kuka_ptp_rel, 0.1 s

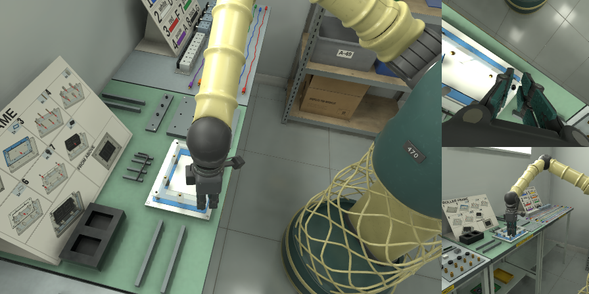R joints 122 28 48 106 114 60 75, 717 -93 928, -1 0 -100, 26 97 0, 18. Torso joints 605. Base. Camera 843 234 1568, -26 -57 -77, -94 34 6

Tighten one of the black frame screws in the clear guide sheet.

PTP_REL {A1 -0.85, A2 0.96, A3 1.21, A4 0.15, A5 -1.10, A6 1.00, A7 -10.94}
